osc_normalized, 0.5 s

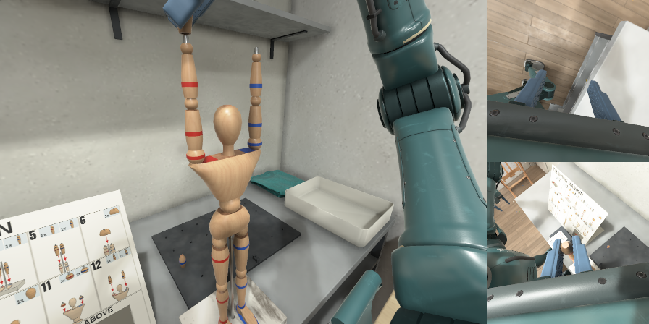R 324 -166 535, 36 60 -71, 86 -52 0, 16. L 182 511 101, 1 0 -100, 99 10 1, 66. Base. Head -40 20. Camera 101 -60 463, 72 -60 -34, -64 -77 0

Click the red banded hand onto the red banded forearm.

[0.003, 0.003, -0.057, 0.000, 0.000, 0.000, 1.00, 0.000, 0.000, 0.000, 0.000, 0.000, 0.000, -0.19, 0.000, 0.000, 0.000, 0.000, 0.000]
